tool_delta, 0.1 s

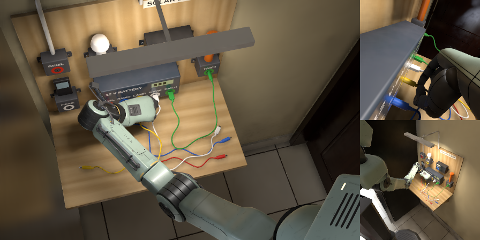R -29 1415 707, 9 95 31, 96 -16 21, 0, tips 22 47 128, 25 64 131, 8 54 75, -13 52 67. Base. Camera 2405, 6 90 43, 100 -7 0

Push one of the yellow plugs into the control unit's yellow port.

R503500501501500500500t505526483i506474480m500499501r500500501 B500500500
